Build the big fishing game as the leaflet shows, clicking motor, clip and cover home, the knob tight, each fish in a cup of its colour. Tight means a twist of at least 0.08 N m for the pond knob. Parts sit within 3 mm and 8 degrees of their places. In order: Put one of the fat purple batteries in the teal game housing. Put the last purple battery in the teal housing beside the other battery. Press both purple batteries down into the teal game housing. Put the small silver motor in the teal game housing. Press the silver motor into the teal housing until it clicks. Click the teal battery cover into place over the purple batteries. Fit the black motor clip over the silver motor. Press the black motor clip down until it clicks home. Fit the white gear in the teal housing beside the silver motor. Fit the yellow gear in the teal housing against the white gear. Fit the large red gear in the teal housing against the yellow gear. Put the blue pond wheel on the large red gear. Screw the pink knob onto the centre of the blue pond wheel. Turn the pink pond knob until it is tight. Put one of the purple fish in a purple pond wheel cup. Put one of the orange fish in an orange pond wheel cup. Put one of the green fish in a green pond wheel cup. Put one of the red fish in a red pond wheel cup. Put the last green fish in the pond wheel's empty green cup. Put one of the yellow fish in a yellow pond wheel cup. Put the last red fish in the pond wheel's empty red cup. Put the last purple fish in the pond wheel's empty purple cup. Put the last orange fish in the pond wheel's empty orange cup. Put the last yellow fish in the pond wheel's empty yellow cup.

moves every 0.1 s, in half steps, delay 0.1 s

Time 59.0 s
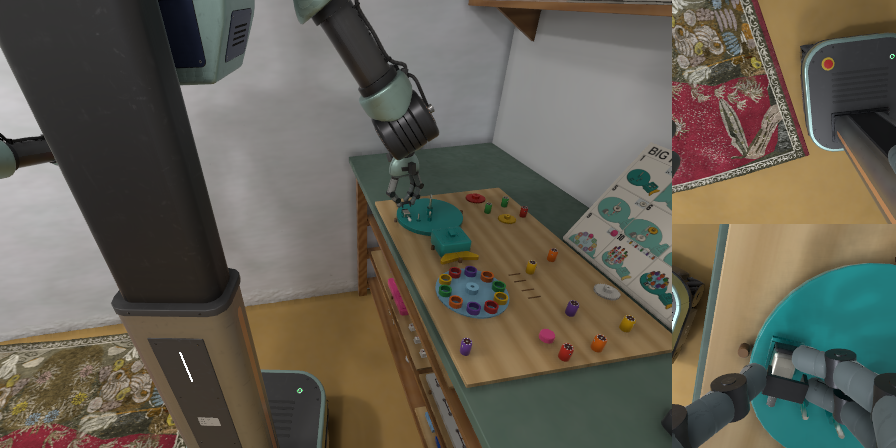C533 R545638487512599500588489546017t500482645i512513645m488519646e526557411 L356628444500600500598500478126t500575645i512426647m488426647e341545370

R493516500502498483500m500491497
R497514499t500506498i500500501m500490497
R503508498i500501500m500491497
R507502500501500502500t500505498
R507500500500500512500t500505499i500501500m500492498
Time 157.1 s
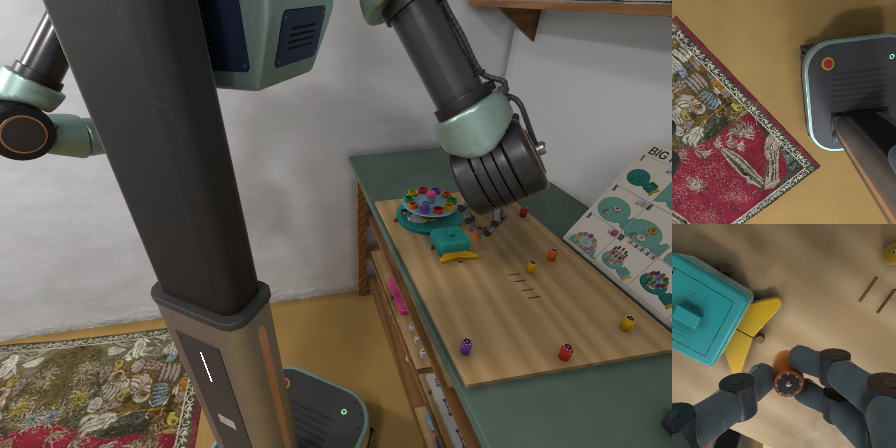C533 R579624432501600500570500428008t500487645i512511646m488513646e552553359 L405628463500600500582500443126t500575645i512426647m488426647e363545400

B529480574
B529480575
B526482569
B523483561
B519486551
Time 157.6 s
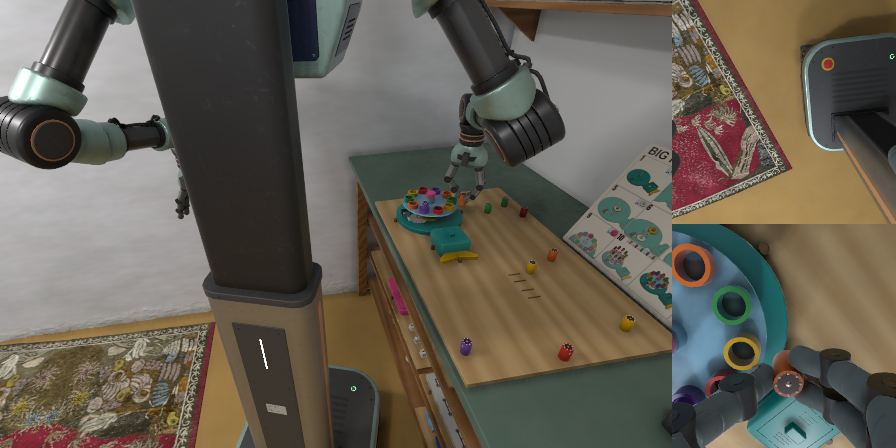C533 R581625478500600500587500451008t500487645i512511646m488513646e576553403 L405627458500600500595500469126t500575645i512426647m488426647e384545385

B515489538
B509494524
hold
hold
hold
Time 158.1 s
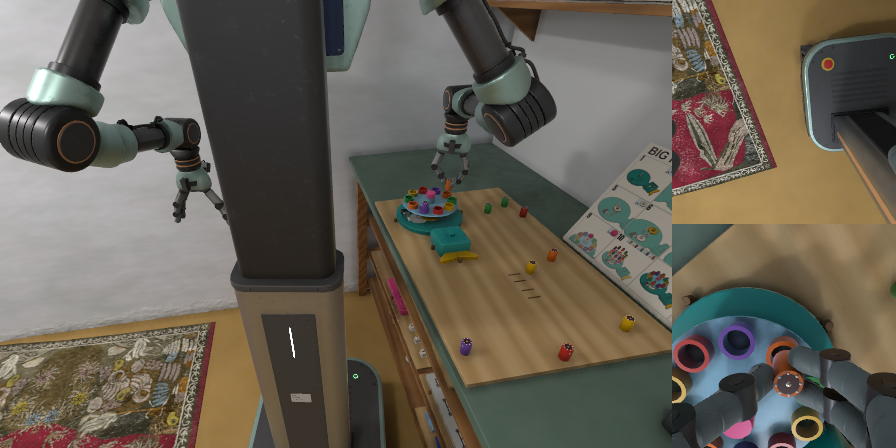C533 R578625494500600500592500460008t500487645i512511646m488513646e580553415 L405628457500600500598500479126t500575645i512426647m488426647e390545382

hold
hold
hold
hold
hold
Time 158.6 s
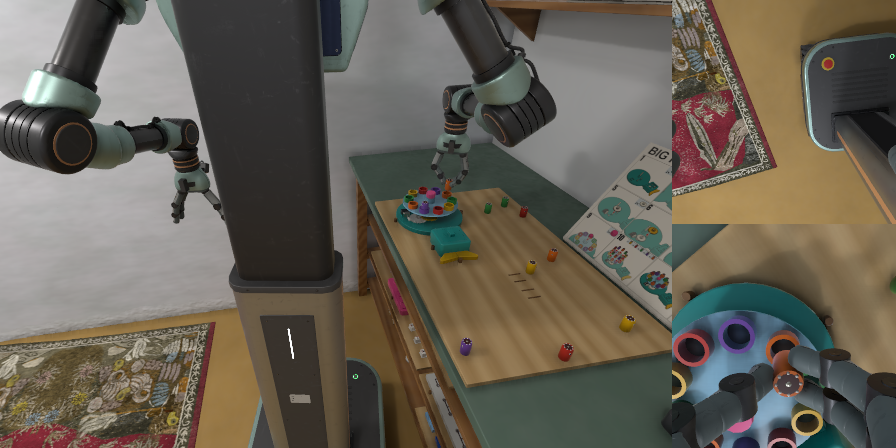C533 R578624493500600500592500460008t500487645i512511646m488513646e580553415 L405628456500600500598500478126t500575645i512426647m488426647e390545382

hold
R497502499
R496506500
hold
hold
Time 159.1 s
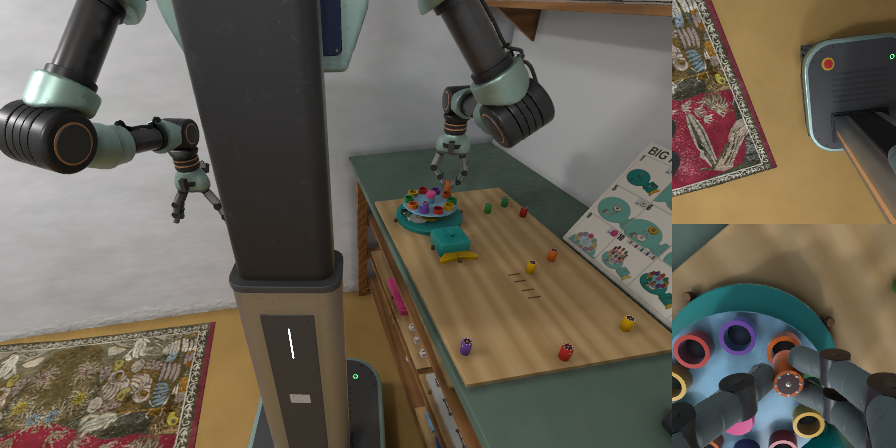C533 R577625493500600500592500460008t500487645i512511646m488513646e579554415 L405628456500600500598500478126t500575645i512426647m488426647e390545382

R500500500
hold
hold
R500504500
R500510500
R500514500
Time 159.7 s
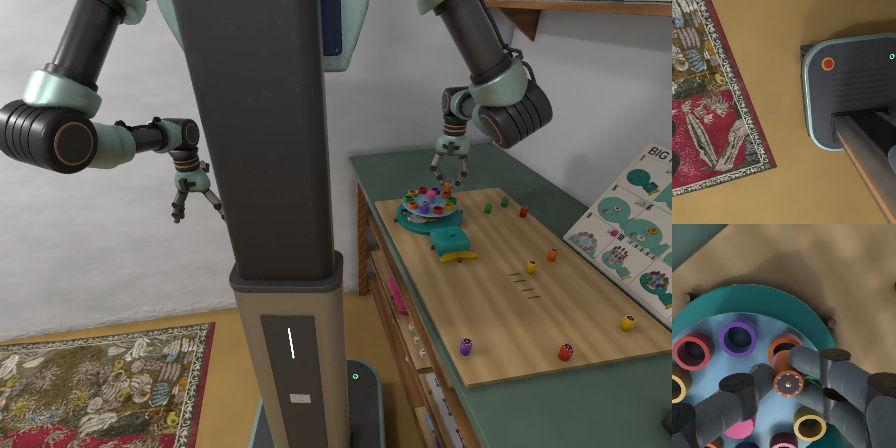C533 R578626494500600500592500460008t500487645i512511646m488513646e578554416 L405628456500600500598500478126t500575645i512426647m488426647e390545382

R500516500
R499516498
R499514498
R499508498
hold
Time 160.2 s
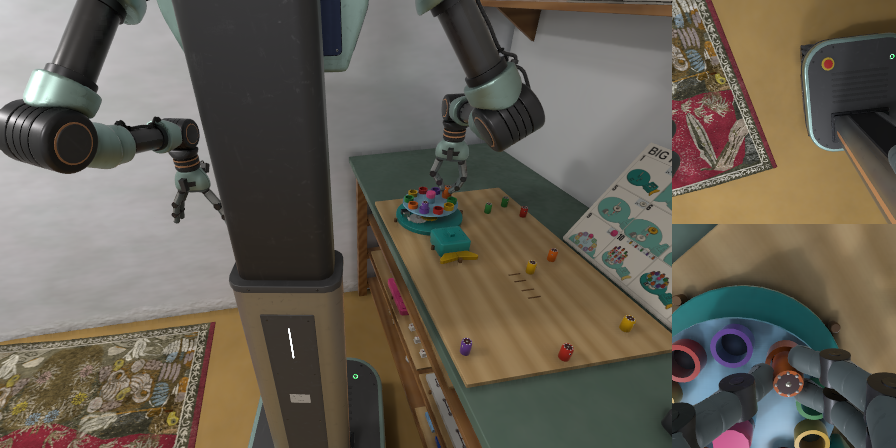C533 R578630494500600500592500460008t500487645i512511646m488513646e576556416 L405628456500600500598500478126t500575645i512426647m488426647e390545382

hold
R500498500
Rt500505498i500496499m500494498
R500500500t500502499i500499499m500498499
R499502498t500499500i500501500m500501500
Rt500498500i500502500m500502500
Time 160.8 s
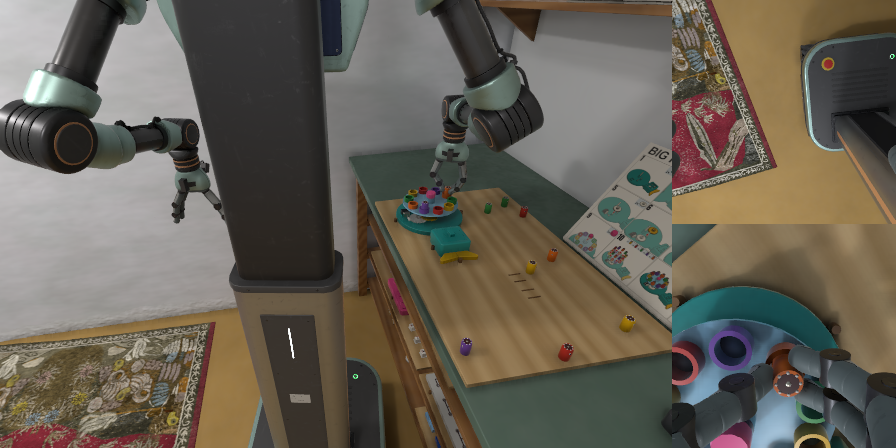C533 R578631494500600500592500460009t500486645i512511646m488513646e575556416 L405628456500600500598500478126t500575645i512426647m488426647e390545382

Rt500497500i500503500m500503500
Rt500497500i500504500m500504500
Rm500503500
R500496500t500498500i500504500
R500474500
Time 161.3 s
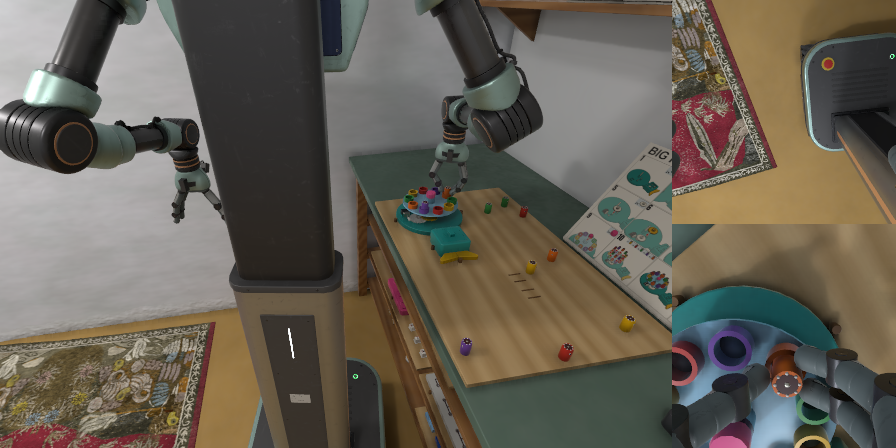C533 R578631494500600500592500460017t500482645i512516646m488517646e575556416 L405628456500600500598500478126t500575645i512426647m488426647e390545382

R504452500t500498500i500503500m500502500
R535454496
R565472492i500502500
R580498491
R579520493
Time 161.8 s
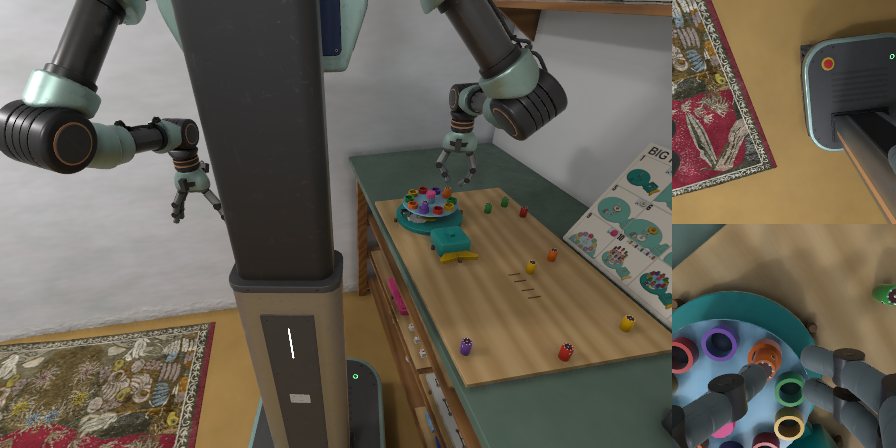C533 R587623493501600500592499460022t500480645i512519646m488519646e588546415 L405628456500600500598500478126t500575645i512426647m488426647e390545382

R575536494
R570542494
R563540493
R550532494
R536522495
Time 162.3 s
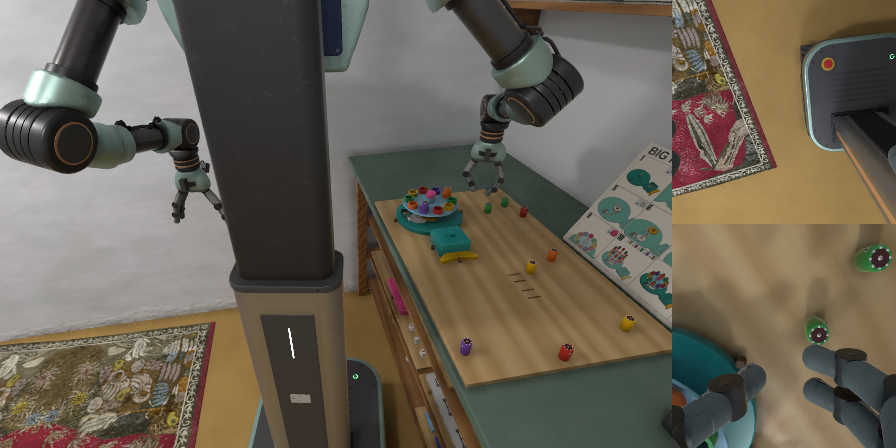C533 R604632491500600500592500460022t500480645i512520646m488519646e590545419 L405628456500600500598500478126t500575645i512426647m488426647e390545382

R524514498
hold
R502500499
hold
hold
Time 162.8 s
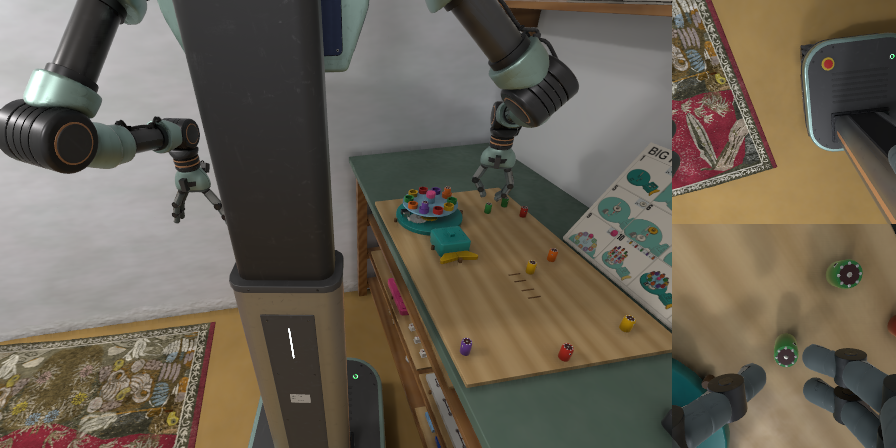C533 R610635491500600500592500460022t500480645i512520646m488519646e589545421 L405628456500600500598500478126t500575645i512426647m488426647e390545382

hold
hold
hold
R497498499
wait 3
R498520501
R498542501
R498544501
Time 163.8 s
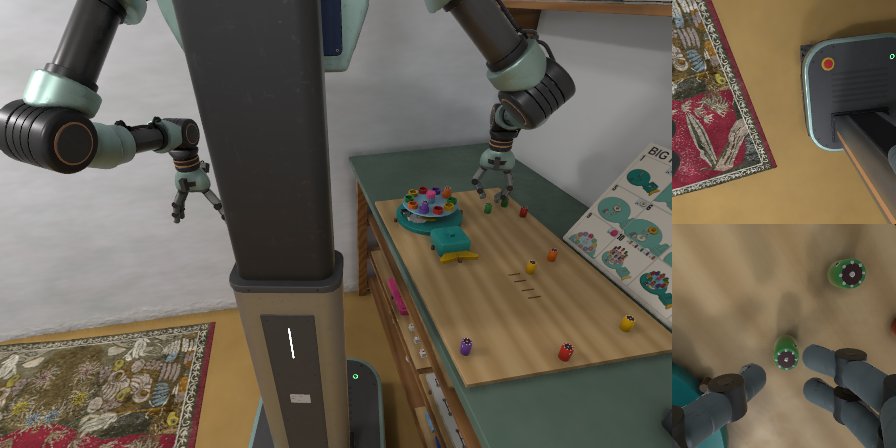C533 R609638491500600500592500460022t500480645i512520646m488519646e589546421 L405627456500600500598500478126t500575645i512426647m488426647e390545382

R500528500500500500500t500503500i500496500m500496500
R499516498t500504500
R499506498i500496500m500496500
Rt500504500i500495500m500496500
Rt500504500m500496500
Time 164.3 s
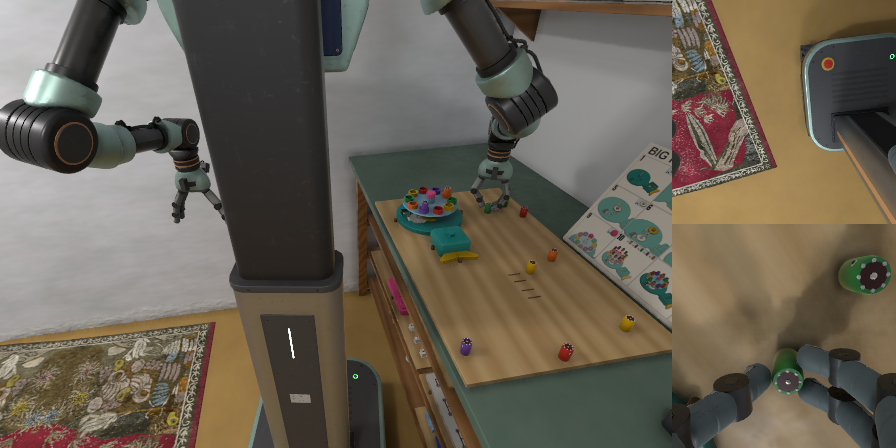C533 R610644491500600500592500460014t500484645i512515646m488515646e584550424 L405628456500600500598500478126t500575645i512426647m488426647e390545382

Ri500495500m500496500
Rt500499500i500498500m500495500
Rt500502499i500498499m500498499
Rt500506497i500496498m500497498
R499496498t500510497i500495498m500496498
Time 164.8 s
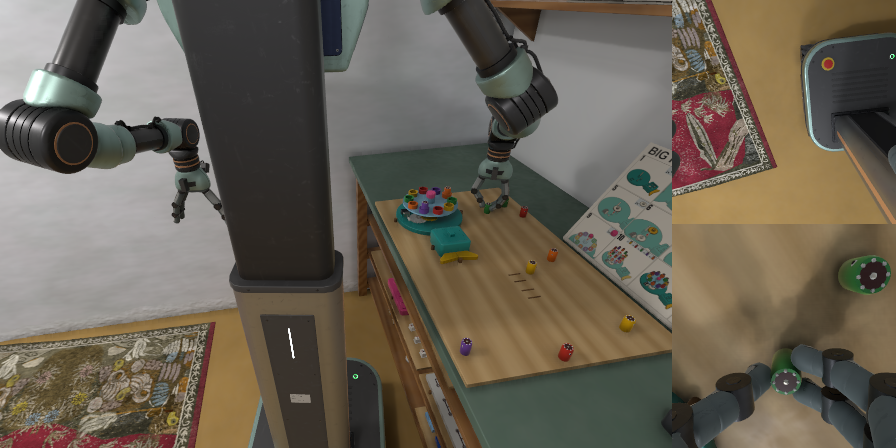C533 R610644491500600500592500460010t500485645i512512646m488513646e584550424 L405628456500600500598500478126t500575645i512426647m488426647e390545382

R500478500
R495456499t500507497i500495498m500494498
R471444494i500494498
R444442486500496500500
R428438484t500506498
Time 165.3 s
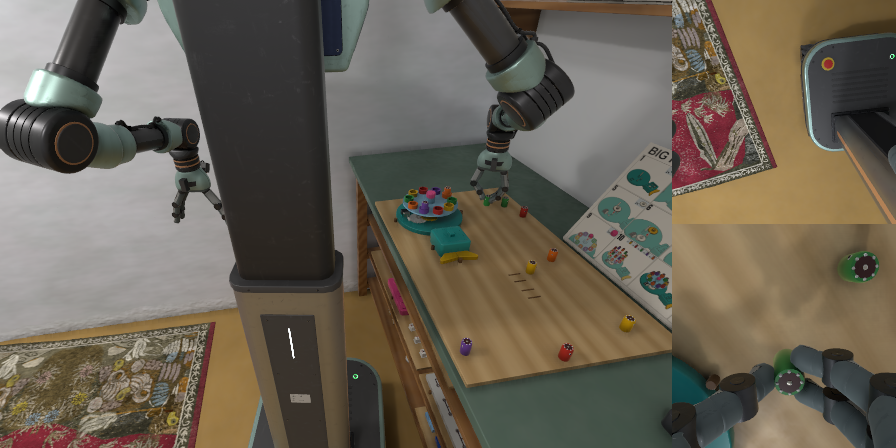C533 R604634490500600500592500461008t500487644i512512646m488513646e589545418 L405628456500600500598500478126t500575645i512426647m488426647e390545382

R427440482500496500500
R425446483501496502500
R425458483499496503500
R434482485498496501500
R440502488
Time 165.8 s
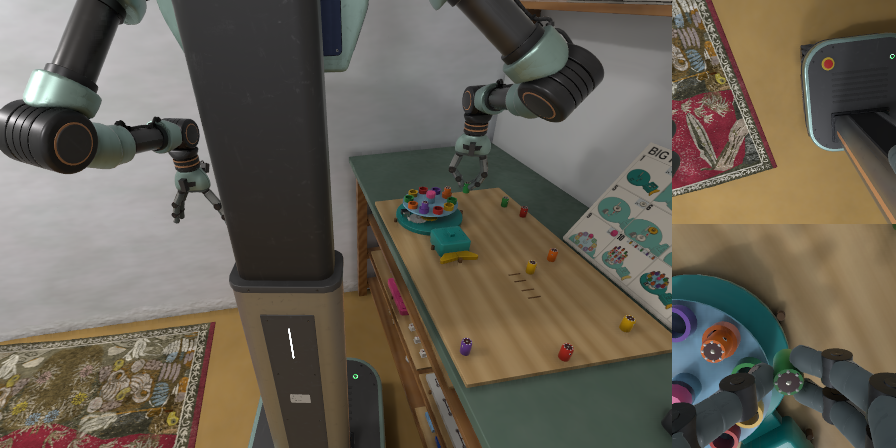C533 R585623485500600500593500464009t500487645i512512646m488513646e591541410 L405628456500600500598500478126t500575645i512426647m488426647e390545382

R456510491
R471508494501498502500
R485504497
hold
hold
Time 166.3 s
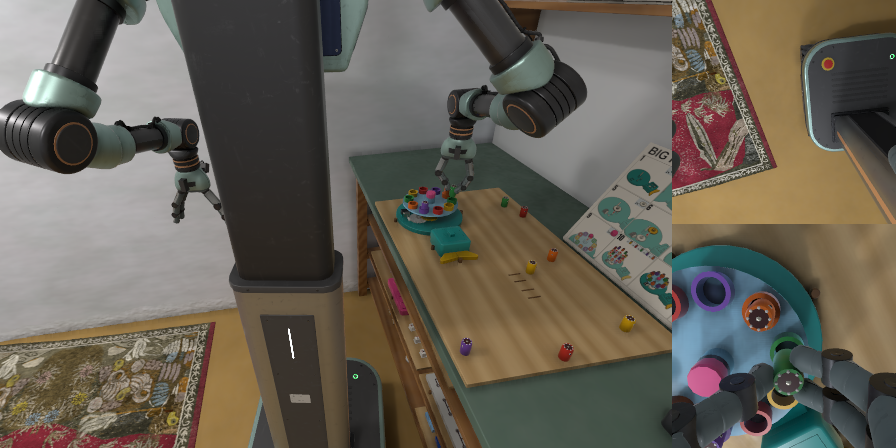C533 R578625484500600501594500465009t500487645i512512646m488513646e586546408 L405628456500600500598500478126t500575645i512426647m488426647e390545382

hold
hold
R499506498
R499514498
R499518498
R499516498499500498500
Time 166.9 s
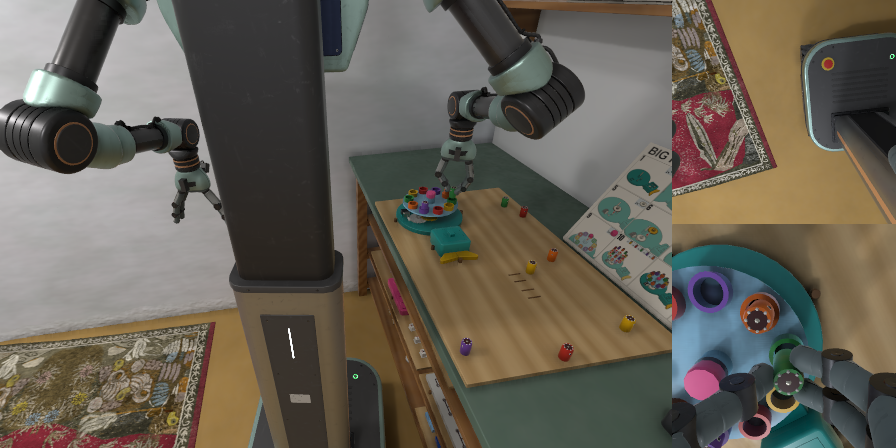C533 R579627484500600500594501465009t500487645i512512646m488513646e584547408 L405628456500600500598500478126t500575645i512426647m488426647e390545382

R499516498
R500514500
R500508500
hold
hold
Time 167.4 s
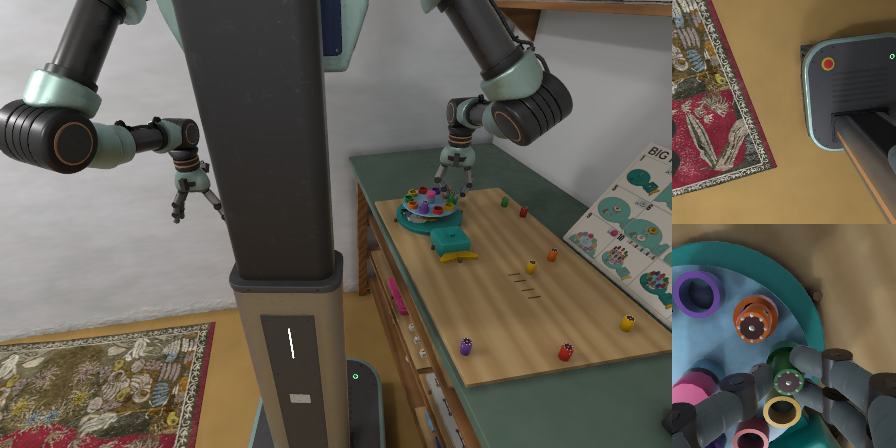C533 R579630484500600500594500465009t500487645i512512646m488513646e581550408 L405628456500600500598500478126t500575645i512426647m488426647e390545382

hold
R500500500t500504499i500498499m500497499
R500502500t500499500i500499500m500499500
Rt500498500i500502500m500502500
Rt500497500i500503500m500503500
Rt500497500i500504500m500504500
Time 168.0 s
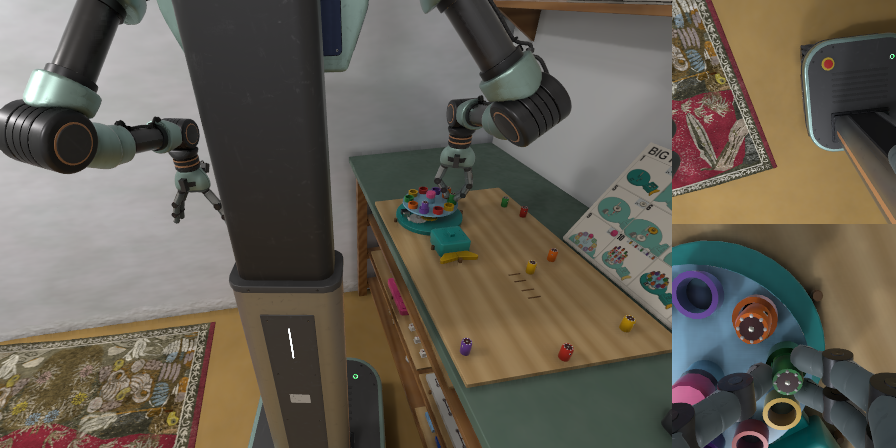C533 R579631484500600500594500465011t500485645i512513646m488513647e581550408 L405628456500600500598500478126t500575645i512426647m488426647e390545382

Rt500497500
Ri500503500m500503500
R498482501i500503500
R500458500t500499500
R532450500t500498500i500502500m500502500
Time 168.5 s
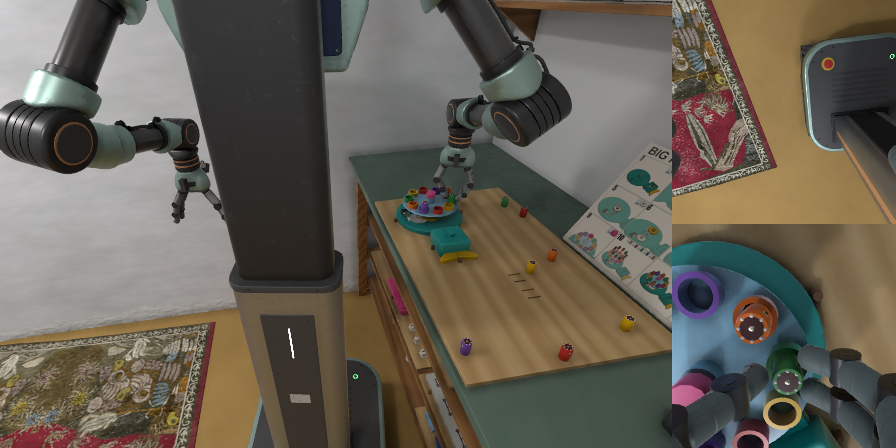C533 R579629484500600500594500465019t500482645i512517646m488518647e582549408 L405628456500600500598500478126t500575645i512426647m488426647e390545382

R577460497
R603486498i500501500
R606512499
R607528501
R604532500
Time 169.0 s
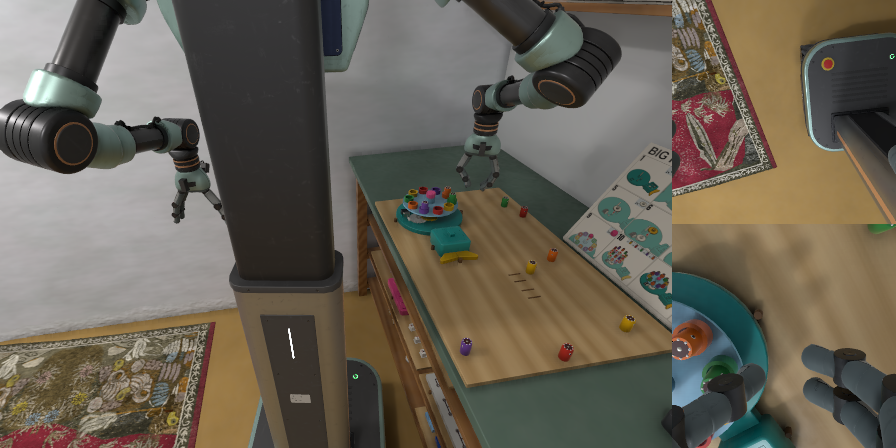C533 R600624484500600500594500465023t500480645i512519646m488520647e598533412 L405627456500600500598500478126t500575645i512426647m488426647e390545382

R606532499500500500500
R606532499
R597530499
R580526498
R557518499
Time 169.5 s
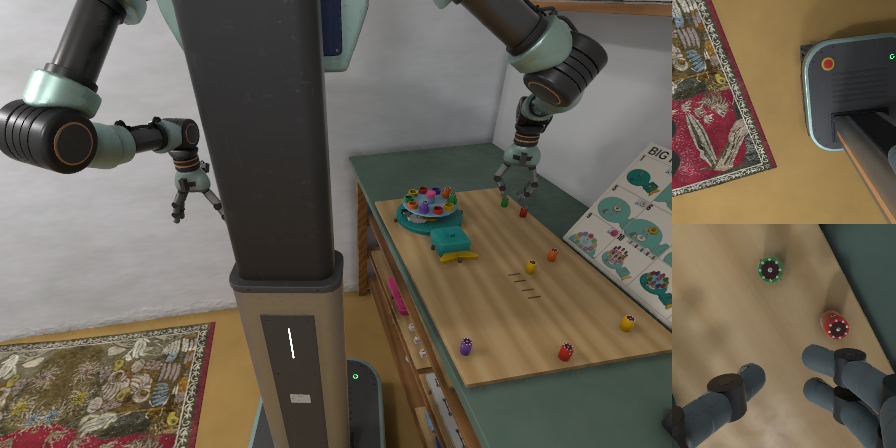C533 R627633484499600500594501465023t500480645i512519647m488520647e596538422 L405627456500600500598500478126t500575645i512426647m488426647e390545382

R534512499
R516504500
hold
R499498498
hold
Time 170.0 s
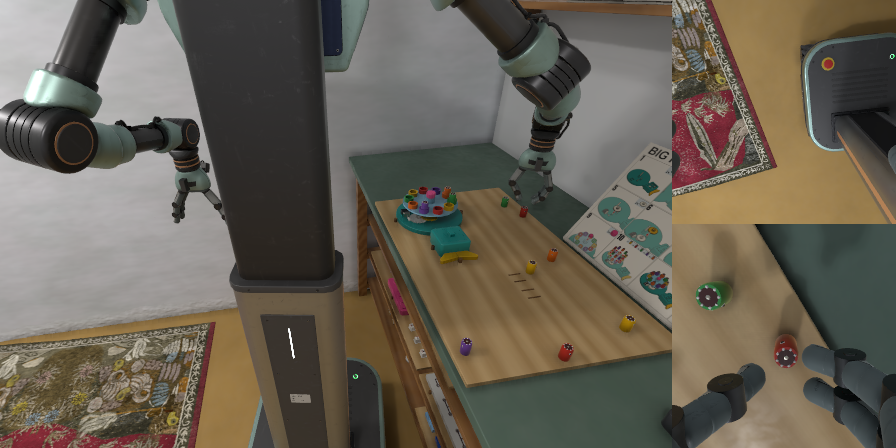C533 R634635484500600500594500466023t500480645i512519647m488520647e595539425 L405628456500600500598500478126t500575645i512426647m488426647e390545382

hold
R497514499
R497536499
R496542500
R498532501t500501500i500499500m500498500
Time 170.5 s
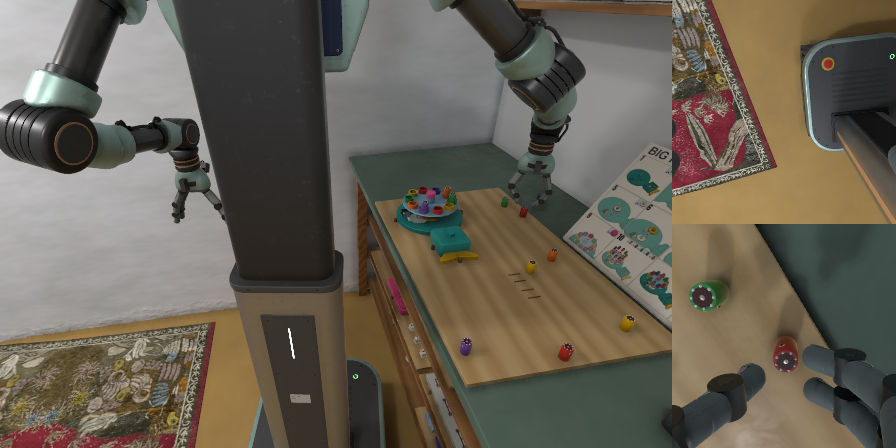C533 R634640484500600500594500465023t500480645i512519647m488520647e592543429 L405627456500600500598500478126t500575645i512426647m488426647e390545382

R498520501t500505500i500495500m500495500
R497510499
R498502497t500505500i500495500m500495500
Rt500505500i500495500m500495500
Rt500504500i500495500m500495500
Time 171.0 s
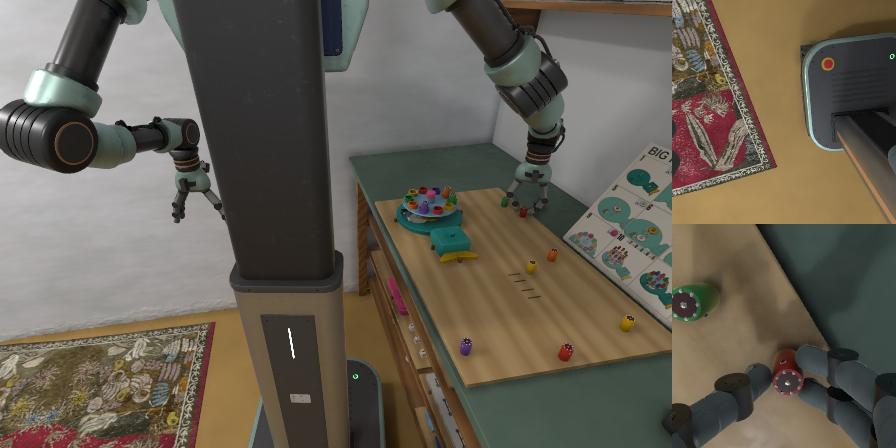C533 R633645484500600500594500465013t500485645i512514647m488515647e590545431 L405628456500600500598500478126t500575645i512426647m488426647e390545382

Rt500501499i500499499m500499499
Rt500504498i500497498m500497498
Rt500507496i500495497m500495497
Rt500508497i500494498
R500484500
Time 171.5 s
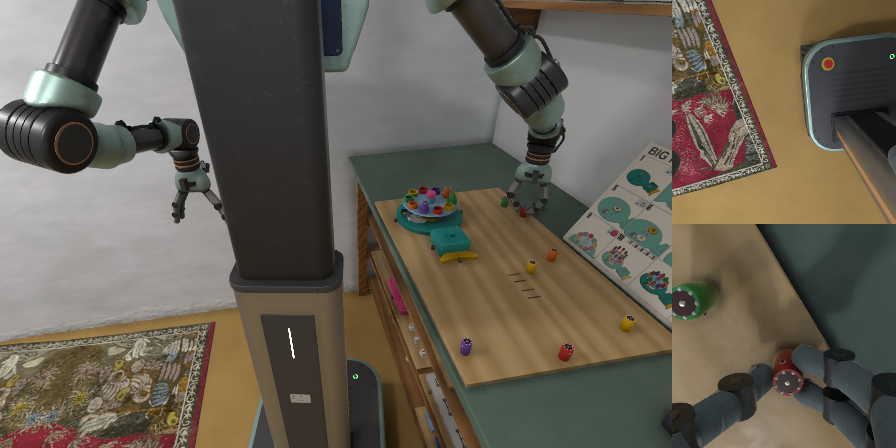C533 R633645484500600500594500465009t500486645i512513646m488512646e590545431 L405628456500600500598500478126t500575645i512426647m488426647e390545382

R498462501
R470452508
R430454515
R404458521
R396458524
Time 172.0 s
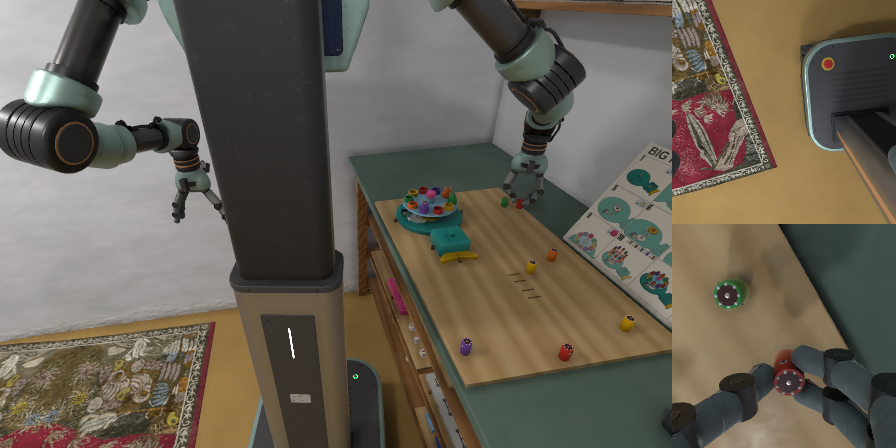C533 R625636486500600500594500466009t500487645i512513646m488512646e594541421 L405627456500600500598500478126t500575645i512426647m488426647e390545382

R397460525
R399462526500498500500
R399462526
R399462526
R397464525
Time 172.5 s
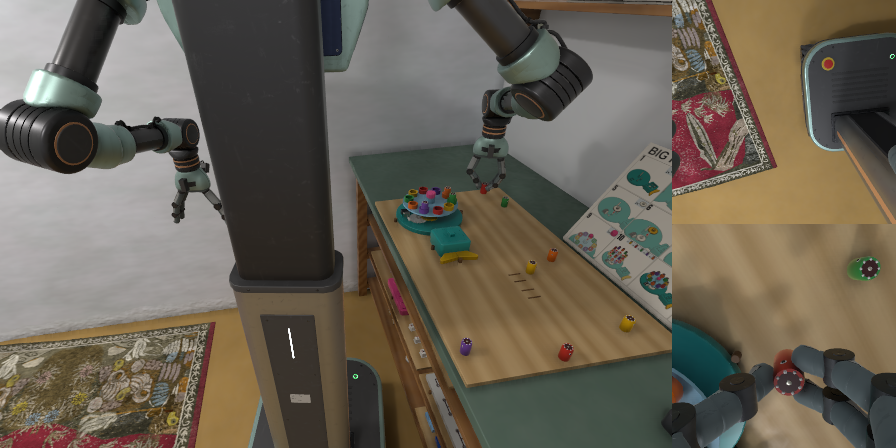C533 R598626493501600500594499466009t500487645i512513646m488512646e590544417 L405628456500600500598500478126t500575645i512426647m488426647e390545382

R397472525
R395486526
R395498526
R407510524
R423518519
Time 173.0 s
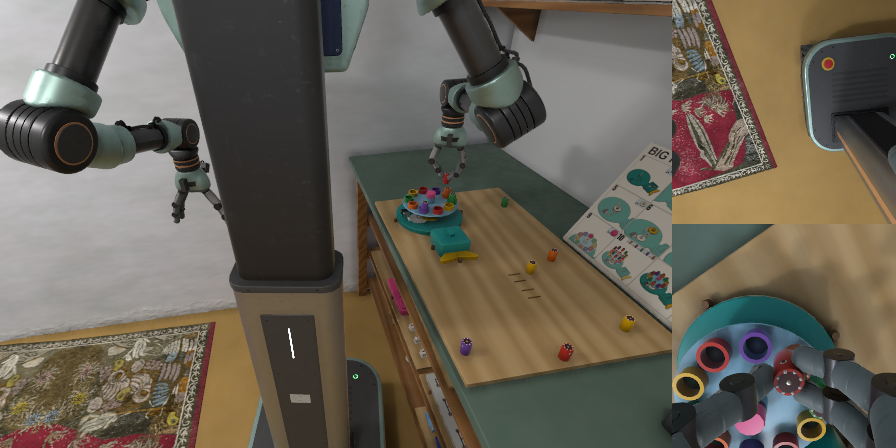C533 R572622499501600500594499466009t500487645i512513646m488512646e570559421 L405628456500600500598500478126t500575645i512426647m488426647e390545382

R445518513
R466512508501498502500
R483506503
hold
hold
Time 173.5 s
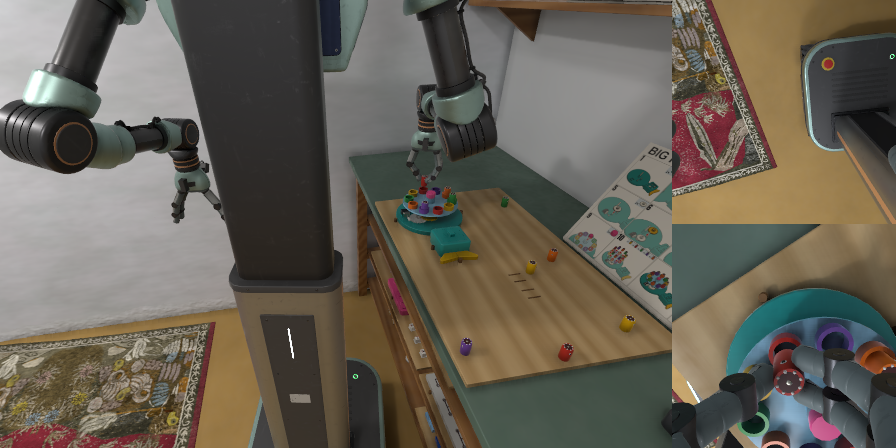C533 R561625502500600500594500467009t500487645i512513646m488512646e560564423 L405628456500600500598500478126t500575645i512426647m488426647e390545382

hold
hold
hold
R501500497
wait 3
R500506500
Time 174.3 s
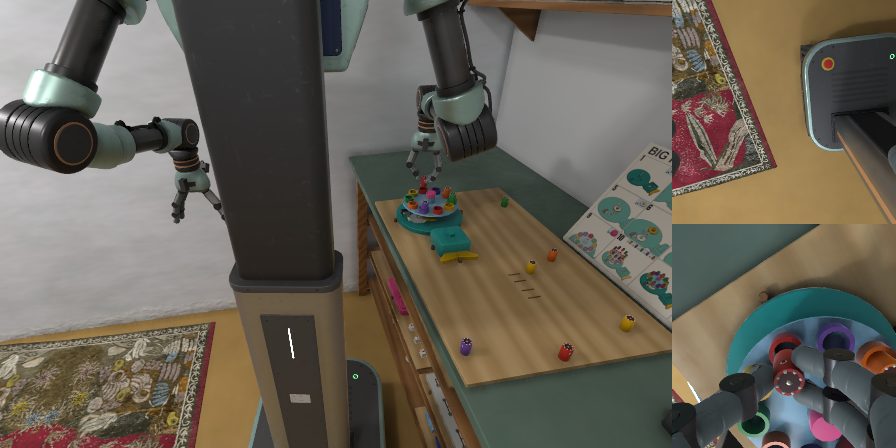C533 R561625502500600500594500467009t500487645i512513646m488512646e560564422 L405628456500600500598500478126t500575645i512426647m488426647e390545382

R500512500
R500514500i500493497m500496499
R500514500
R499516498
R499514498
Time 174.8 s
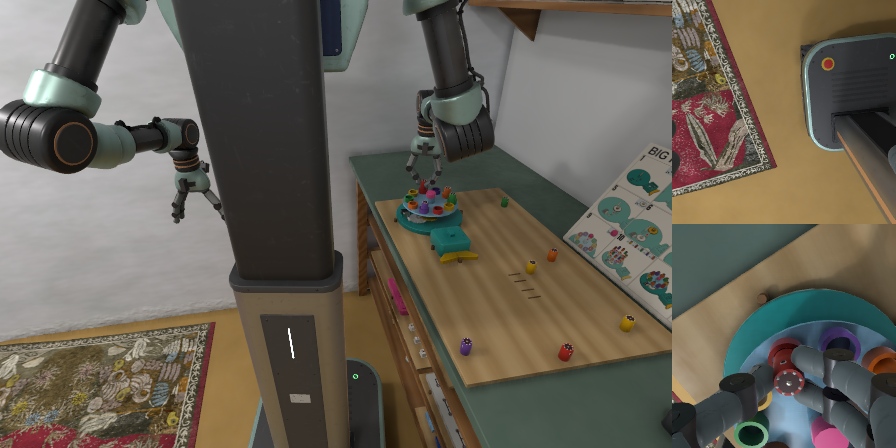C533 R561629502500600500594500467009t500487645i512513646m488513646e559564423 L405628456500600500598500478126t500575645i512426647m488426647e390545382

R500508500
hold
hold
hold
R499500498t500503499i500497499m500498500
R499502498t500501500i500499500m500499500
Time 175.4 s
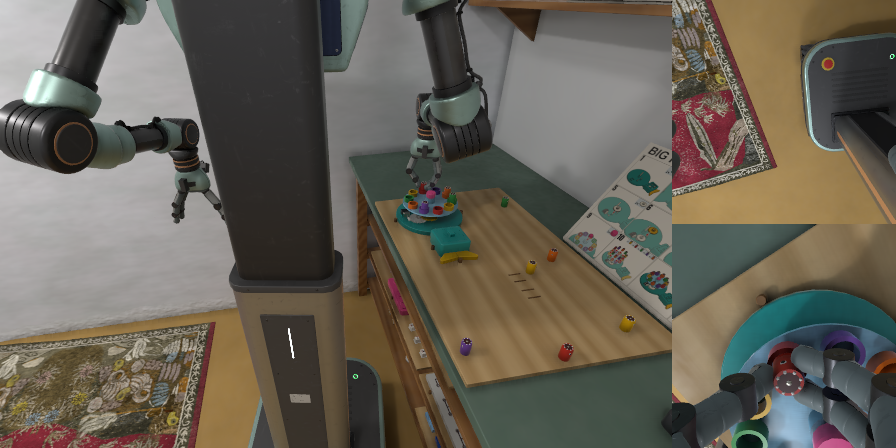C533 R561631502500600500594500467009t500487645i512513646m488513646e559564423 L405628456500600500598500478126t500575645i512426647m488426647e390545382

Rt500498500i500502500m500501500
Rt500497500i500503500m500503500
Rt500497500i500504500m500504500
hold
R500494500t500498500m500503500
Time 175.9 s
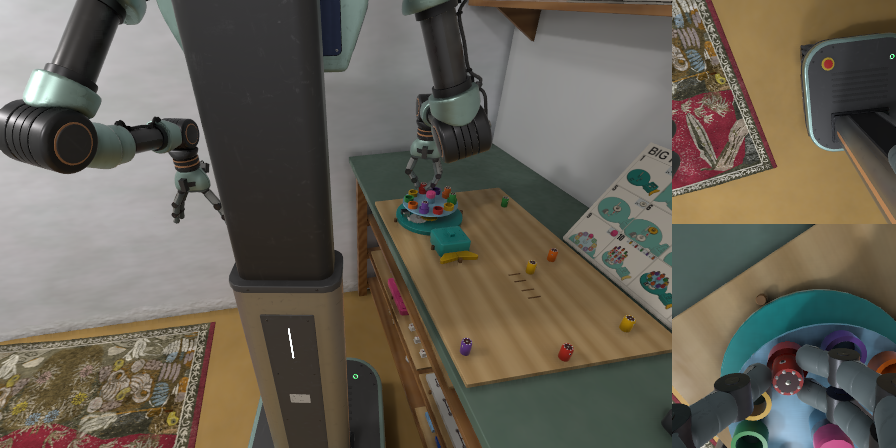C533 R561631502500600500594500467016t500483645i512517646m488516647e558564423 L405628456500600500598500478126t500575645i512426647m488426647e390545382

R500474500t500498500
R508452498t500497500i500502500m500502500
R544452495m500502500
R583466496
R605488494
